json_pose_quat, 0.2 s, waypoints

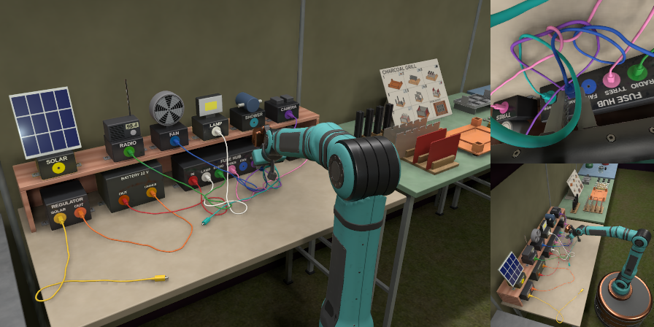R 735 -13 90, 71 3 -71, -5 100 0, 12. Base. Camera -638 446 819, 86 -25 -45, -28 -96 -1
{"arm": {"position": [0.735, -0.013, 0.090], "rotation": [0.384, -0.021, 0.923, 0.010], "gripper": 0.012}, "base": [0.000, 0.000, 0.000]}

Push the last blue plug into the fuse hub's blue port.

{"arm": {"position": [0.766, 0.000, 0.068], "rotation": [0.385, -0.099, 0.916, 0.043], "gripper": 0.000}}
